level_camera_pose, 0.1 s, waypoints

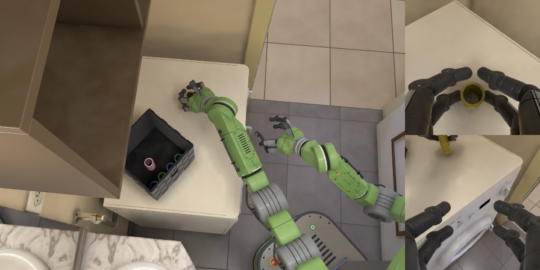R 214 1289 425, -55 64 55, 71 0 71, 55, tips 18 -36 147, 18 35 147, -18 36 147, -18 -36 146. L -60 1315 575, -46 70 55, 77 0 64, 5, tips 18 13 143, 18 -8 142, -18 -20 146, -18 21 146. Camera 2234, -1 95 30, 100 1 0
R553822356445564555571500571055t500500500i500500500m500500500r500500500 L485829394454570555577500564005t500500500i500500500m500500500r500500500

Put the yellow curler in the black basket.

R553822356445563555571501570055 L485821393454569555577500564005t500499500i500501500m500514496r500485495
